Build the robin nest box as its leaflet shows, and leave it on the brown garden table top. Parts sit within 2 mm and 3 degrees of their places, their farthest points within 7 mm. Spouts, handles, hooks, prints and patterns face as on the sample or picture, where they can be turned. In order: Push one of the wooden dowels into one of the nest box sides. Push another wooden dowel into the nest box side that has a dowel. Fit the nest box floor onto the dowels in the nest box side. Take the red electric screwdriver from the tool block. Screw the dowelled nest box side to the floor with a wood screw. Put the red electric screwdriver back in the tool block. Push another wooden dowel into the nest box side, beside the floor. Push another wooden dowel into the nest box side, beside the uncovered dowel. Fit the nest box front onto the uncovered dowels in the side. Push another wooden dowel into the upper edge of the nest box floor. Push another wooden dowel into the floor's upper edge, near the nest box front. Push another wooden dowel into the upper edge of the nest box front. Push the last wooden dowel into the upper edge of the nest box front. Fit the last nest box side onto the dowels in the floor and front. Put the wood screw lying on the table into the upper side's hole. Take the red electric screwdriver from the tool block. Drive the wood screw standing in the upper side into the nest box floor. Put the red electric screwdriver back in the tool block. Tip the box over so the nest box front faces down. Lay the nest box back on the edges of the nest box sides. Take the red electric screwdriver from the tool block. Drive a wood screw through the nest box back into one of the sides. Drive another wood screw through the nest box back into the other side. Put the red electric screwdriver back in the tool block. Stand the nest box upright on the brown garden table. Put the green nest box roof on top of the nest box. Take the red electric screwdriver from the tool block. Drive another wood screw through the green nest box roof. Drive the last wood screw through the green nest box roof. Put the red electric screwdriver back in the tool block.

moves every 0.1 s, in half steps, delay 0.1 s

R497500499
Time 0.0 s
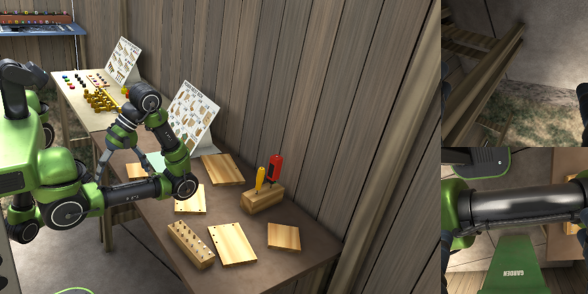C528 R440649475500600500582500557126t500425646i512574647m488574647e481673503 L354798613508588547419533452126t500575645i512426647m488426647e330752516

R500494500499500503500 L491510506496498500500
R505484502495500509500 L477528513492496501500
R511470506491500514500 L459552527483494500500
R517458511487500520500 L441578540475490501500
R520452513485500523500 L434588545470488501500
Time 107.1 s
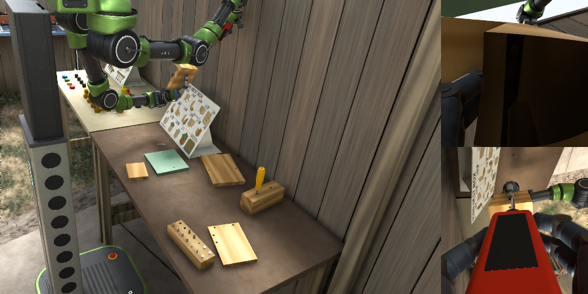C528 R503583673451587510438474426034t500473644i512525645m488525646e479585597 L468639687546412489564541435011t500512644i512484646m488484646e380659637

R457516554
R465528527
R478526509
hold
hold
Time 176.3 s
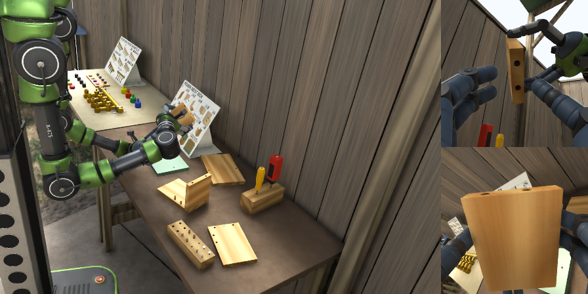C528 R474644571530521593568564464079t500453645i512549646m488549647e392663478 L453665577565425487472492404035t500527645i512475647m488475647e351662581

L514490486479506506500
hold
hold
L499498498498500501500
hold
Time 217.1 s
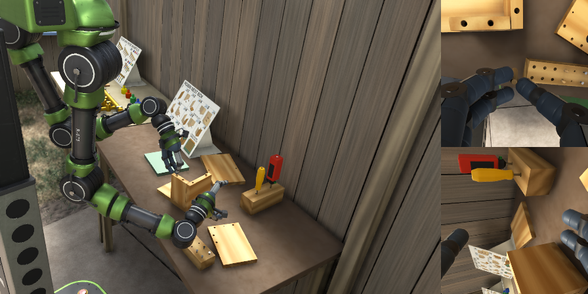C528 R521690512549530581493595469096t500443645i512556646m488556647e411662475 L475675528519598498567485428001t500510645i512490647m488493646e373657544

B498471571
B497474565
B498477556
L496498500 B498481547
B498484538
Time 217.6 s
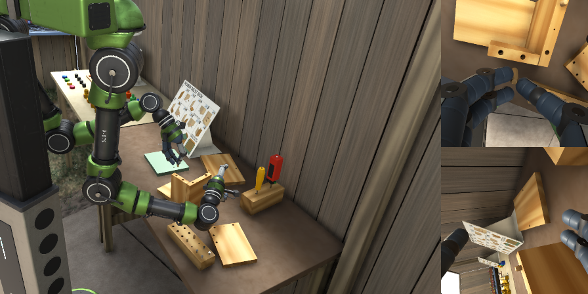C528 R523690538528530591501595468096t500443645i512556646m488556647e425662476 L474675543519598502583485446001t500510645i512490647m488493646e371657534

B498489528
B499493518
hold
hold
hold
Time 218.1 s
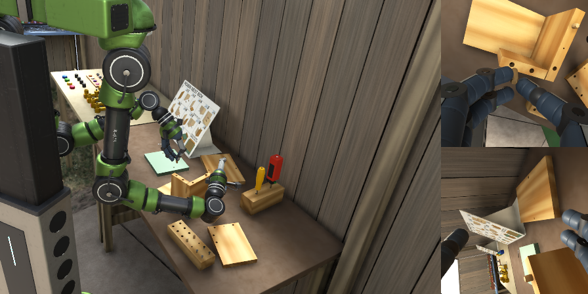C528 R521690548520530593504595468096t500443645i512556646m488556647e430662477 L473675548518598504588485454001t500510645i512490647m488493646e371657530

hold
hold
R500498496 L502500495
R509498486501502504500 L516502487500500504500
R522498474504506509500 L535506475498500512500
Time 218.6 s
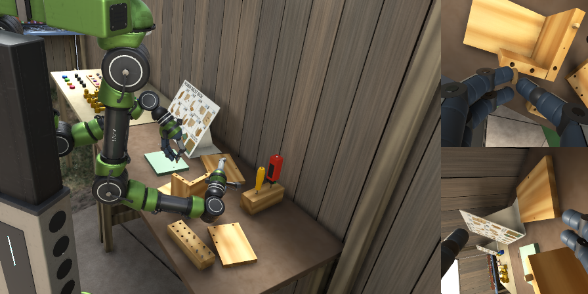C528 R521690548520530593504595468096t500443645i512556646m488556647e430662478 L473675548519598504587485454001t500510645i512490647m488493646e371657530

R537498462506510515500 L563512458497500519500
R546496454508512516500 L585518443495502526500
R544496455508510514500 L590524439495502526500
R536498460507508512500 L581530444496502523500
R522498474504506509500 L553538460
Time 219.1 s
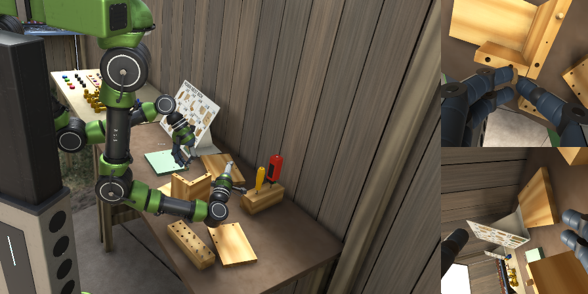C528 R528690542522529593494596472096t500443645i512556646m488556647e433662479 L485678541507600501588495454001t500510645i512490647m488493646e385651530

L528540478498500507500
L507530491
hold
L497506499
hold
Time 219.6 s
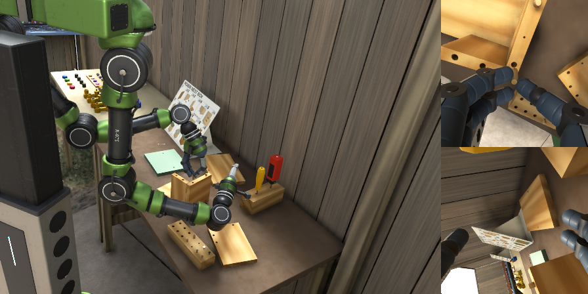C528 R531690539524528593490596473096t500443645i512556646m488556647e435662479 L492685536500600500588500453001t500510645i512490647m488493646e393647530

hold
hold
L497504499
L498510501503502501500
L498516501
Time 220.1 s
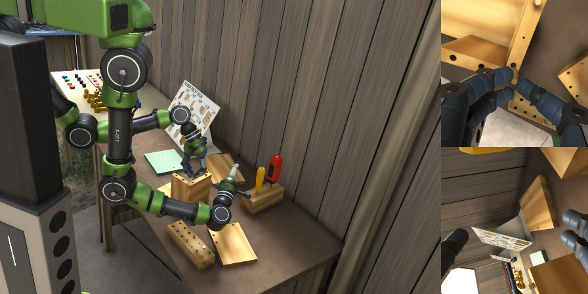C528 R531690539524528593490596473096t500443645i512556646m488556647e435662479 L492685536500600500588500453001t500510645i512490647m488493646e393647530

L498518501
L497520499
L497520499
hold
hold
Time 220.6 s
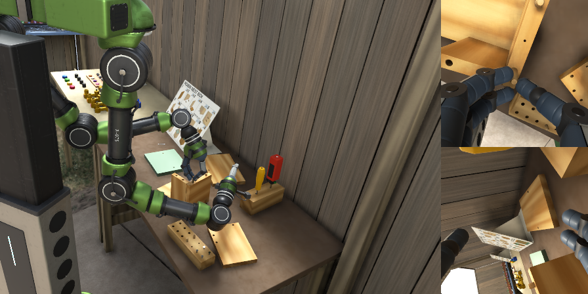C528 R531690539524528593490596473096t500443645i512556646m488556647e435662479 L492690536499600501588501453001t500510645i512490647m488493646e393647530

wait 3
Li500501500
Lt500501500i500499500m500499500
Lt500503500i500498500m500497500
Lt500504500i500496500m500496500
Lt500504500i500496500m500495500
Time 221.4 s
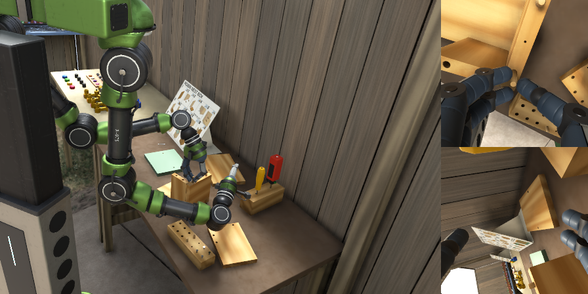C528 R531690539524528593490596473096t500443645i512556646m488556647e435662479 L492690537499600501588501453004t500512645i512489647m488491646e393647529

Lt500503500m500496500
Lm500497500
Lm500498501
L497486499
L496476500
L493470503m500499500
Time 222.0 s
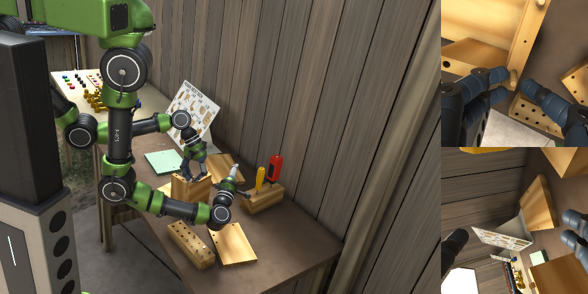C528 R531690539524528593490596473096t500443645i512556646m488556647e435662479 L492690536499600501588501453012t500515645i512485647m488486647e393647529

L487472510
L481484516498500501500
L476494522497500499500
L479510519
L485524510
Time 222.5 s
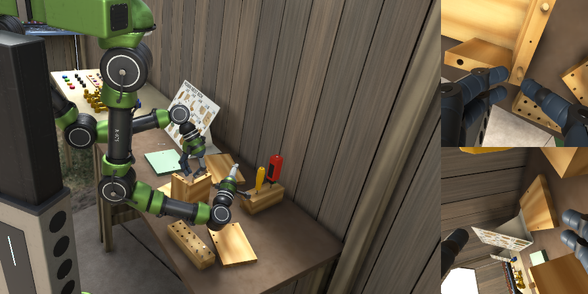C528 R531690539524528593490596473096t500443645i512556646m488556647e435662479 L490686538499600500588501453013t500515645i512485647m488485647e392648530

L493532503
L494538502
L494538502
L494536502
L493530503
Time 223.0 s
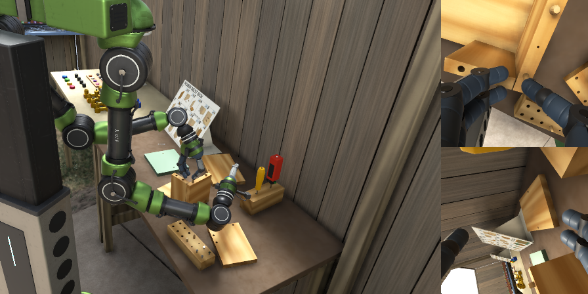C528 R531690538524528593490596473096t500443645i512556646m488556647e435662479 L489690539501600499588499452013t500516645i512485647m488485647e390649531

hold
Lt500500501
hold
Lt500500502
hold
R497494499499500498500
R498476494499498492500
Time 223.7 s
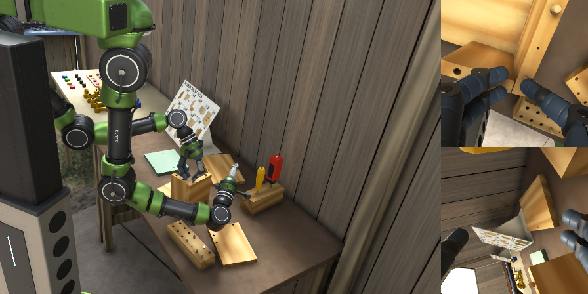C528 R531690538524528593490596473096t500443645i512556646m488556647e435662479 L489691539502600499588498452012t500515645i512485647m488485647e389649531

R498450490498496484500 Lt500501502
R497414482498492473500
R496386474497490465500
R496364467494488457500
R496354463491488454500 L491518504t500502501
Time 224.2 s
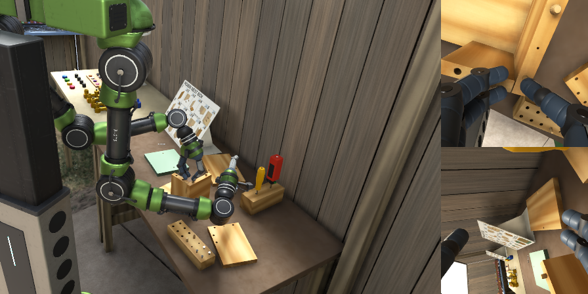C528 R531677535524526593504596472096t500443645i512556646m488556647e434662480 L489691539502600499588498452012t500515646i512485647m488485647e389649531

R497348460490490452500 L491498504
R497348458487490451500 L492478501
R495346455487490451500 L490460487503502503500
R494346451485490452500 L489448468506502500500t500499500
R492346447484492453500 L481460435511504496500t500498499
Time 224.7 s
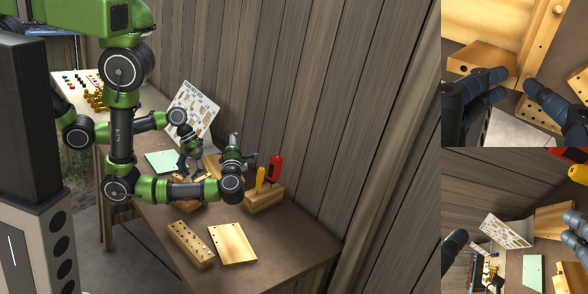C528 R531648528526525593536587467096t500443645i512556646m488556647e437663480 L488688539500600500588500452015t500517647i512485647m488485647e390649531

R491348445481492452500 L470484407513506490500
R493348445481494452500 L457504384516504485500
R493348445478494450500 L448516374514500482500
R492348447477494451500 L454528372511498483500
R493348449477492451500 L470538374503498486500
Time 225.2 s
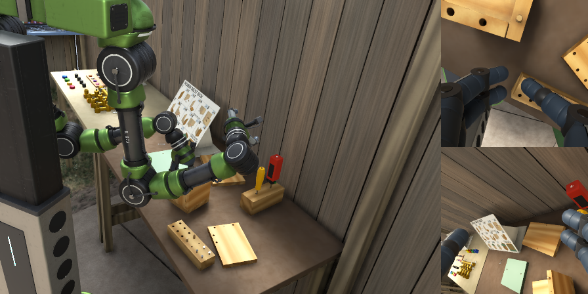C528 R531619517530528591562566459096t500443645i512556646m488556647e452662478 L483686521508599509587498450013t500516646i512485647m488485647e382654523

R492348452475492454500 L497550377496502495500
R495346455475490454500 L522562380493508503500
R494344462474490455500 L541568379489514511500
R495342470474488456500 L548568380489518515500
R494342485475486458500 L545562390487520516500
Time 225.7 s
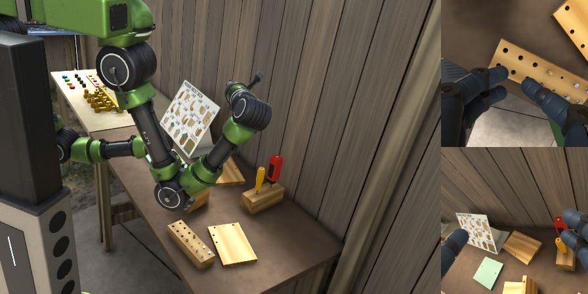C528 R530590509534533588581536455096t500443645i512556646m488556647e481654467 L485697497508599506585496447013t500516646i512485647m488485647e379655516

R494340500478484461500 L534556407489518515500
R494344524484482463500 L520552436492514512500
R497352546488480468500 L510548464
R504376565494480474500 L500534485
R508404574498484479500
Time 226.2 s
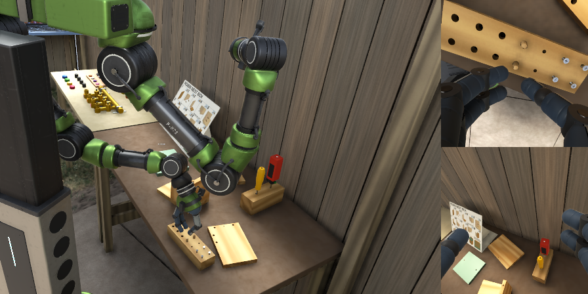C528 R530561511533536587592510462096t500443645i512556646m488556647e512630459 L491708483500600501580500439013t500516646i512485647m488485647e392647510

R511436571501488487500
R509460561503492490500
R505478539 L497500499
R501490519
hold
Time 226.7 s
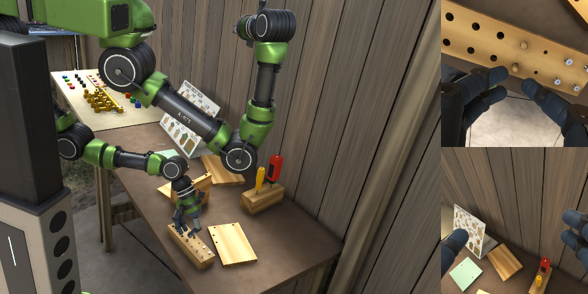C528 R532551523529533590595502469096t500443645i512556646m488556647e523618468 L491709483500600500579500439013t500516646i512485647m488485647e392647510

hold
R496498500
hold
hold
hold
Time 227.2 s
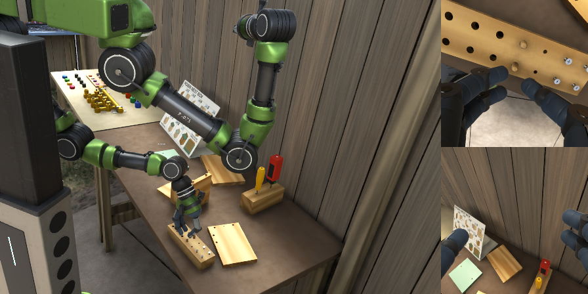C528 R532550523529533590595502468096t500443645i512556646m488556647e523618469 L491709482500600500579500439013t500516646i512485647m488485647e392647510

hold
R495498498
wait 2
L497514499
L500530500
L498538501
L500534500
R495498498 L497526499
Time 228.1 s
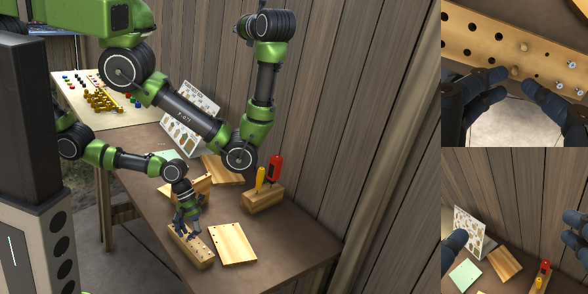C528 R532550524529533590595502468096t500443645i512556646m488556647e523618469 L491713483500600500579500439013t500516646i512485647m488485647e393647510

L497520499
hold
hold
L497502499
hold
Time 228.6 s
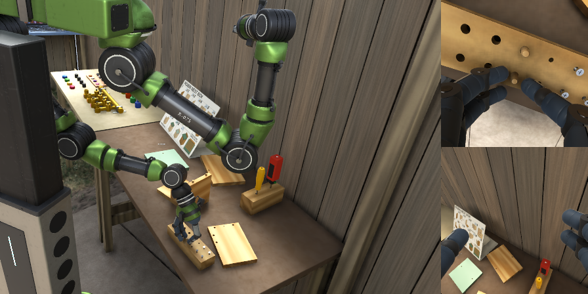C528 R532550523529533590595502468096t500443645i512556646m488556647e523618469 L491717483500600500579500439013t500516646i512485647m488485647e393646510

hold
hold
Lt500495500i500505500m500505500
Lt500494500i500506500
Lt500494500i500506500m500505500
Lt500494500i500506500m500506500
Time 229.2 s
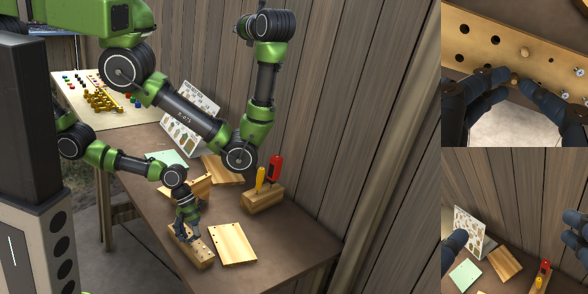C528 R532551523529533590595502468096t500443645i512556646m488556647e523618469 L492717482500600500579500439006t500512646i512488647m488488647e394646510

Lt500499500i500501500m500506500
Lt500498499i500502499m500501499
hold
hold
hold
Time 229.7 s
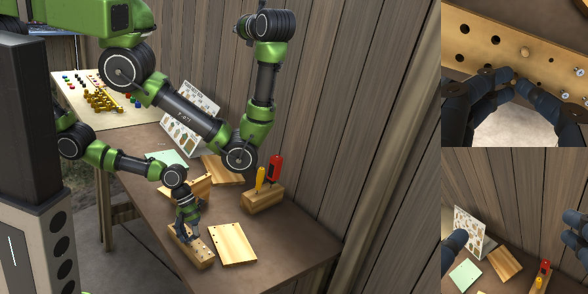C528 R532551523529533590595502468096t500443645i512556646m488556647e523618469 L492717482500600500579500439000t500509646i512490647m488493646e394646510

hold
L497494499
L497486499
L499464498
L498442501
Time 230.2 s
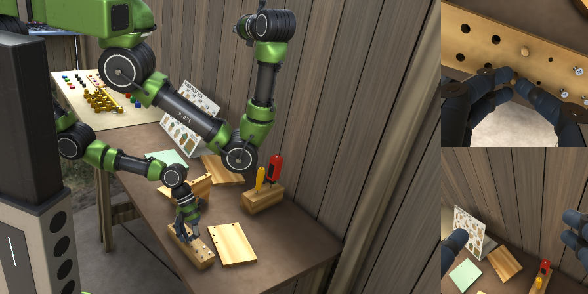C528 R532551523529533590595502468096t500443645i512556646m488556647e523618469 L492716482500600500579500439000t500509646i512490647m488492646e393646510

L492424514504500499500
L485418532507500495500
L474424560512498491500
L463434586514496486500
L457442605514494486500
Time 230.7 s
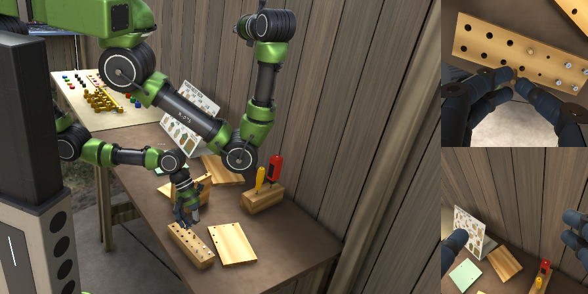C528 R532551523529533590595502469096t500443645i512556646m488556647e523618469 L490703488503600504580500439000t500509646i512490647m488492646e390649511

L453446615514494486500
L456446623511494489500
L459446626
L469448628502498499500
L478448631498502505500
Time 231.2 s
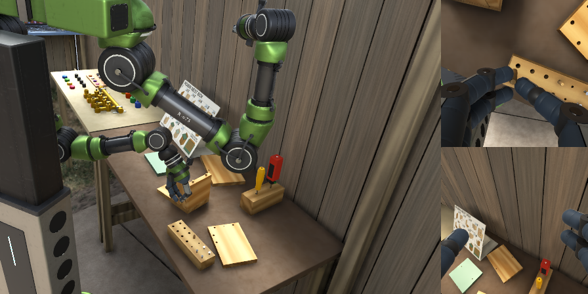C528 R532550524529533590595502469096t500443645i512556646m488556647e523618469 L482692510511599511582498442000t500509646i512490647m488492646e377656518

L492448632494510511500
L503446628489516515500
L510454614485520517500
L512468592484518515500
L509494561489514511500
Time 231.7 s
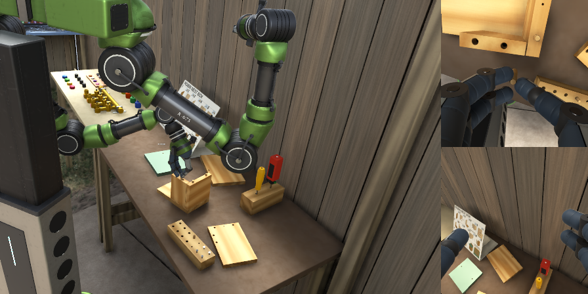C528 R532551524529533590595502468096t500443645i512556646m488556647e523618469 L481683534504600504577500436000t500509646i512490647m488492646e382653527

L504514533
L498520512
hold
hold
hold
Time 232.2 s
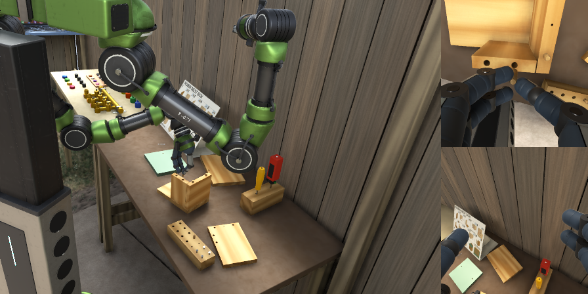C528 R532550523529533590595502468096t500443645i512556646m488556647e523618469 L481685540500600500574500433000t500509646i512490647m488492646e387650532

hold
L500504500503500501500
L499506498504500500500
L501510497507500502500
L499510498509500501500
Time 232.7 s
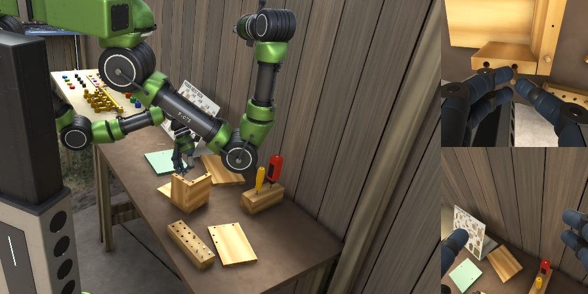C528 R532551524529533590595502469096t500443645i512556646m488556647e523618469 L482686540500600502574501433000t500509646i512490647m488492646e387650531

L499514498
L499516498506500500500
L499518498
L497518499
L497514497
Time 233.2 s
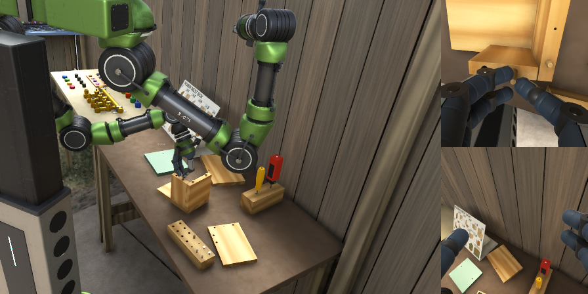C528 R532551523529533590595502468096t500443645i512556646m488556647e523618469 L482689540499600506574504433000t500509646i512490647m488492646e387650531

L497508497500500500500
Li500502499
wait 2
Lt500499500i500501500
Lt500499500i500500501
Lt500502500i500498500m500498500
Lt500503500i500497500m500497500
Lt500505500i500496499m500495500
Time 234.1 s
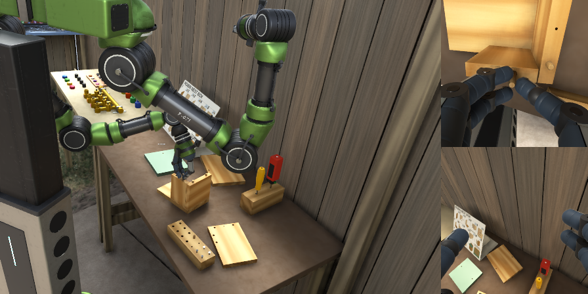C528 R532551523529533590595502468096t500443645i512556646m488556647e523618469 L482690540499600506574504433002t500510646i512490647m488491646e386651530

Lt500506500i500495500
Li500497500
Lt500502500m500498501
L497492499
L497480499
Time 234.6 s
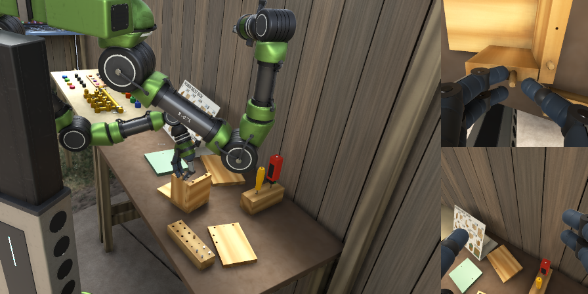C528 R532550523529533590595502468096t500443645i512556646m488556647e523618469 L482690540499600506574504433013t500516646i512485647m488487646e386651530

L494470502
L490468508497500499500
L485476517494500500500
L482486524489500500500
L481502527
